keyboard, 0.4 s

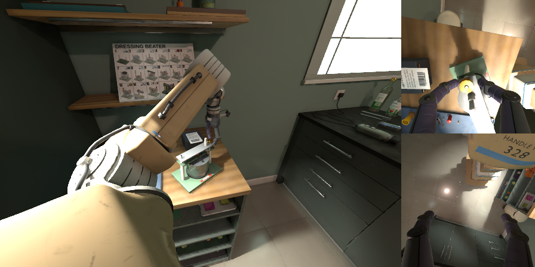R 307 142 -152, 0 100 0, -49 0 87, 126, tips 0 -74 146, 0 74 147. L 57 399 601, 1 100 0, 41 0 -91, 36, tips 0 26 147, 0 -26 147. Base. Head 61 31. Camera 567, 0 52 85, 100 0 0

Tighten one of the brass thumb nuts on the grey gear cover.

L> a6 f1 s1 thumb 0 0 -1 index 0 -1 0
